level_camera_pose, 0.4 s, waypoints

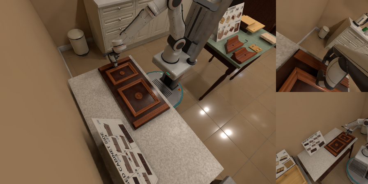R -159 848 782, 5 99 -12, -50 13 85, 18, tips 24 39 155, 24 92 157, 9 63 89, -14 61 79, -32 60 72. Base. Camera 873, 6 86 51, 100 -7 0
R460712446505599488450513585018t500500500i500500500m500500500r500500500l500500500 B500500500

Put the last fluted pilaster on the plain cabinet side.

R460712445505599488450513585025t499494500i499507500m500499502r500499501l501499501
